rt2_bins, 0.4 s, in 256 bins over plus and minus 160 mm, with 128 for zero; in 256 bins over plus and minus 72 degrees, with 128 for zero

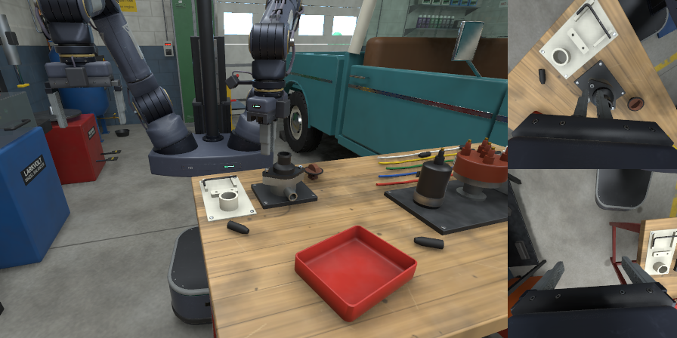R 445 -243 1037, 0 0 -100, -16 99 0, 110. L 492 146 971, 0 0 -100, -82 57 0, 15. Base. Camera 1081 47 1187, -91 10 -41, 11 99 0

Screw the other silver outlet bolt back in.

0 128 128 128 128 128 128 1 128 128 113 128 128 201 221 128 128 128
